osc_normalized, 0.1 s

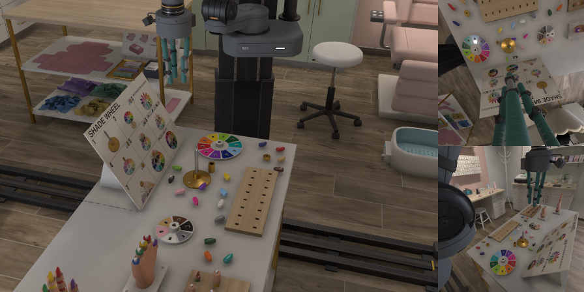R 497 -258 364, 0 0 -100, 97 23 0, 31. Base. Camera 1767 -167 985, -82 3 -57, 2 100 1

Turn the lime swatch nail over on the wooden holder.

[0.000, 0.000, 0.000, 0.000, 0.000, 0.000, 0.52, 0.002, 0.012, -0.010]
